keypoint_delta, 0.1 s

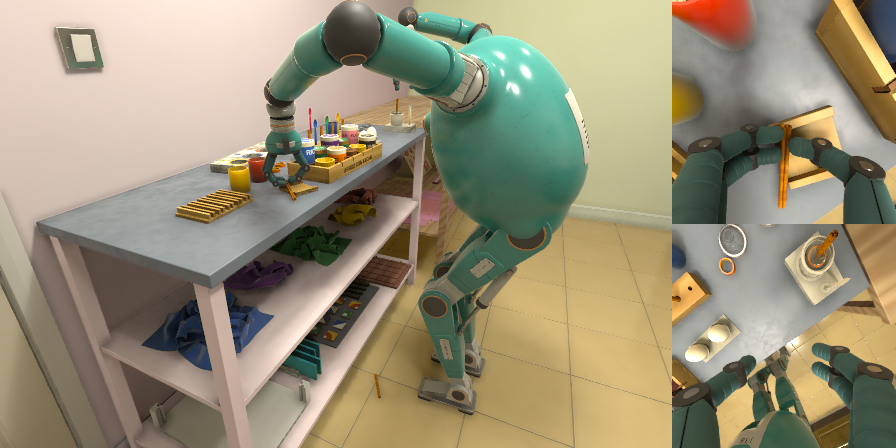R 270 124 1567, 1 100 0, 88 -1 48, 61, tips 0 -40 145, 12 38 147, -12 38 147. L -140 311 942, -4 99 11, 95 0 30, 5, tips 0 13 130, 12 -9 131, -12 -9 131. Base. Camera 1167, -1 41 91, 100 3 0

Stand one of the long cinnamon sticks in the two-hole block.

R500500500496499498504499502i500500500m500499500 L501485500493499501504499502t500495497i500504498m500504498
